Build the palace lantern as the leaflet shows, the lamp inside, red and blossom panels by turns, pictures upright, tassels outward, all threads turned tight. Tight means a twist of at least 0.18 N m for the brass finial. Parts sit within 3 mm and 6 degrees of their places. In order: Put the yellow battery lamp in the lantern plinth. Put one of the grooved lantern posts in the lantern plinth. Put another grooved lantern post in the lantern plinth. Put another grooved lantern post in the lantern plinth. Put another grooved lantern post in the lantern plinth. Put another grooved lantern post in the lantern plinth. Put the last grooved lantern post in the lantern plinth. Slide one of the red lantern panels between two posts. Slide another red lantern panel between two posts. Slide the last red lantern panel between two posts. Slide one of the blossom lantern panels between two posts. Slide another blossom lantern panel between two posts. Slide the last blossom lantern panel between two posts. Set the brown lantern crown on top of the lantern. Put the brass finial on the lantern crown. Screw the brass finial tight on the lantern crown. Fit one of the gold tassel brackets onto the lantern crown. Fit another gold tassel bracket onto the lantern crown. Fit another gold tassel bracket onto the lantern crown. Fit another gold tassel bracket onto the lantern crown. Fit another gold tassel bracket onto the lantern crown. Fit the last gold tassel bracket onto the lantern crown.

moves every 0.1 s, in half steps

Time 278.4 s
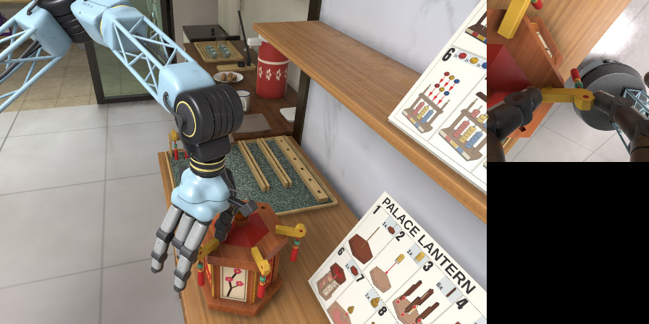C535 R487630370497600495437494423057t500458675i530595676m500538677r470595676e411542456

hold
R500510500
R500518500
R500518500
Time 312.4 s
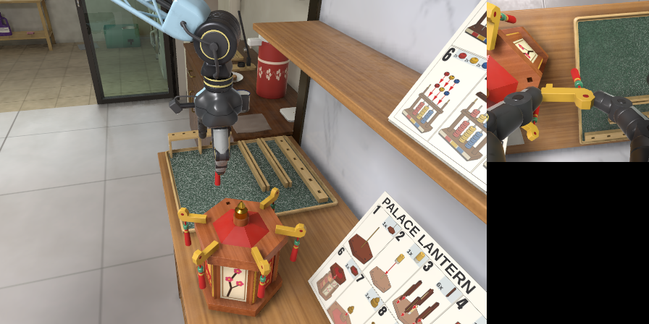C535 R491614424499600507480493598057t500458676i530598675m500538678r470595676e386497422

R517532460498472500500
R514554465498484500500
R509560474
R505548485500498500500
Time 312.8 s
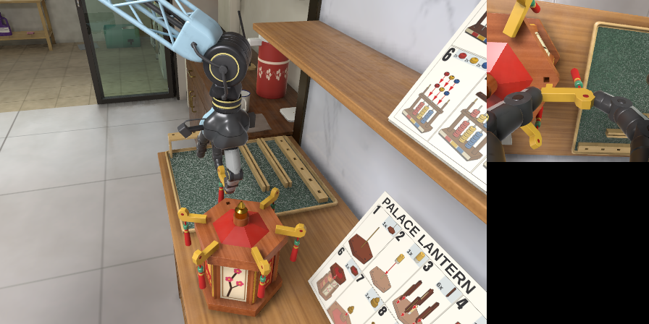C535 R494623417498600506465494594057t500458676i530598675m500538678r470595676e394500421

R501526492
hold
R500500500
hold
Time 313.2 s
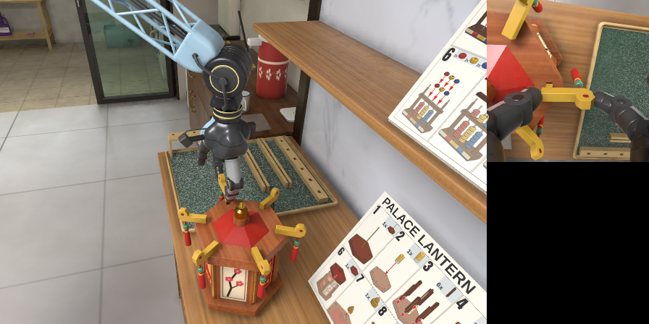C535 R494627415498600506465494594057t500458676i530598675m500538678r470595676e395502421

hold
R502502500500500498500
R502504500
R502506500500500498500
